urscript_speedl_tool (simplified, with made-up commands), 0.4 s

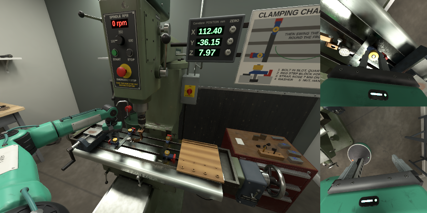R 539 172 -29, 0 100 0, 85 0 -53, 110. L -296 512 615, 0 100 0, -99 0 -17, 29. Base. Head 32 24. Camera 552, 0 41 91, 100 0 0

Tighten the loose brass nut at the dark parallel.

right: speedl(in_tool([0.000, 0.000, 0.000, 0.00, 0.00, 0.00]), a=5)
right: rq_move(0)
left: speedl(in_tool([0.000, 0.002, 0.001, -0.02, -0.02, 2.13]), a=5)
left: rq_move(255)
set_base([0.000, 0.000, 0.000])
set_head([0.00, 0.00])
